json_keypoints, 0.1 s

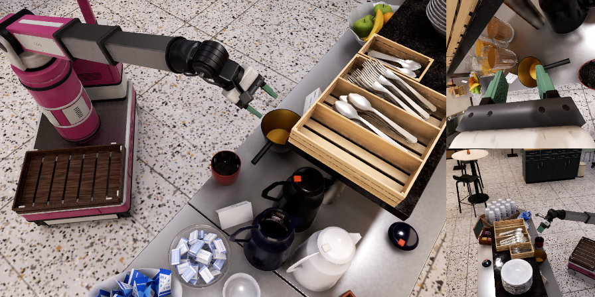R 564 854 280, 25 72 -65, 52 -67 -54, 53. Camera 1108 695 950, -53 5 -85, 10 99 0
{"arm": {"points": [533.8, 768.0, 357.8, 545.4, 878.5, 299.7, 582.9, 830.0, 260.6]}}

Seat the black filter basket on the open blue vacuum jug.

{"arm": {"points": [527.8, 764.5, 336.1, 535.3, 866.1, 263.6, 589.4, 825.7, 246.2]}}
